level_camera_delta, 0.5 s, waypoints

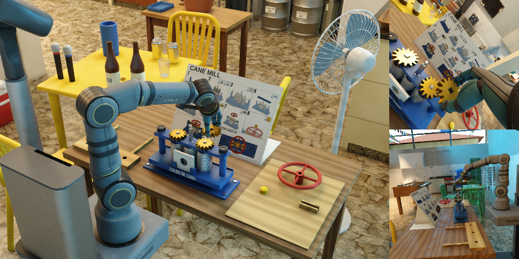R 53 766 1245, 1 100 0, 43 0 90, 46, tips 13 13 104, 17 74 107, 4 69 105. Base. Camera 985, 0 52 85, 100 0 0

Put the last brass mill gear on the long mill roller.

R434492555500468501485t500516497i500497500m500487497 B500500500
